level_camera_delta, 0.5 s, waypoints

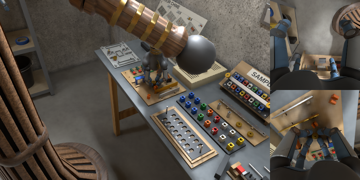R 98 759 929, 0 100 0, -78 0 63, 31, tips 0 -25 179, 25 0 179, 0 25 179, -25 0 179. L -838 511 1305, 0 100 0, 98 0 -21, 195, tips 0 110 179, 110 0 179, 0 -110 179, -110 0 179. Base. Camera 788, 0 66 75, 100 0 0

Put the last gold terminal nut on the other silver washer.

R500500500500500500475t500508500i490500500m500494500r510500500 L500500500500500500500 B500500500
